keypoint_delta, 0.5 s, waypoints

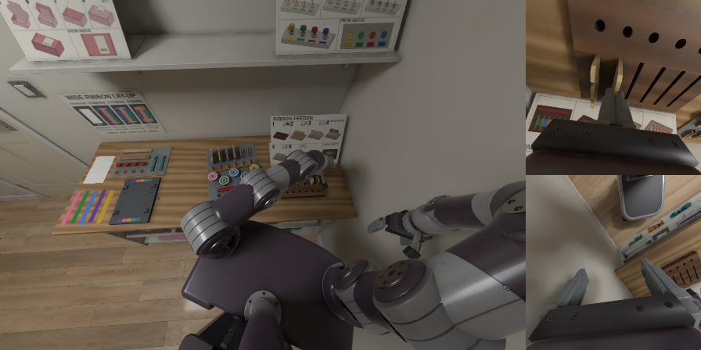R 416 609 130, 0 100 0, -93 0 36, 94. L 273 849 514, -3 94 34, -100 -1 -6, 5. Base. Head 21 59. Camera 916, 0 86 51, 100 0 0

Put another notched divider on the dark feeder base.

R500500500500500500500500500 L498510499508500501498499501 B500500500 E496500
